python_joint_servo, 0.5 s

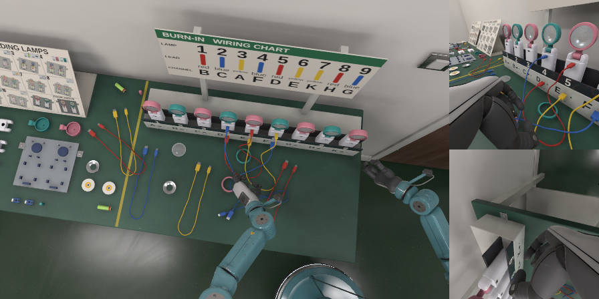R joints 43 2 -36 74 48 -45 153, 628 78 123, 58 80 15, 7 14 -99, 12, tips 17 28 106, 17 66 108, 6 44 74. L joints 27 82 -45 114 16 -56 142, 503 479 99, 58 -21 -79, -34 -94 0, 12, tips 17 -28 106, 17 -66 108, 7 -44 74. Torso joints 299. Base. Camera 288 546 1357, 24 3 -97, 14 -99 1
right.servo_j([0.756, 0.033, -0.634, 1.287, 0.833, -0.787, 2.668])
right.gripper.move(0.012)
right.move_thumb(0.017, 0.028, 0.106)
right.move_index(0.017, 0.066, 0.108)
right.move_middle(0.006, 0.044, 0.074)
left.servo_j([0.476, 1.430, -0.790, 1.982, 0.285, -0.983, 2.471])
left.gripper.move(0.012)
left.move_thumb(0.017, -0.028, 0.106)
left.move_index(0.017, -0.066, 0.108)
left.move_middle(0.007, -0.044, 0.074)
torso.move(0.299)
base.move(0.000, 0.000, 0.000)

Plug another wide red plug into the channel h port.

right.servo_j([0.758, 0.030, -0.636, 1.285, 0.828, -0.787, 2.671])
right.move_thumb(0.016, 0.028, 0.106)
left.servo_j([0.474, 1.432, -0.791, 1.977, 0.286, -0.975, 2.473])
left.move_middle(0.007, -0.044, 0.073)
base.move(-0.001, -0.091, -0.003)
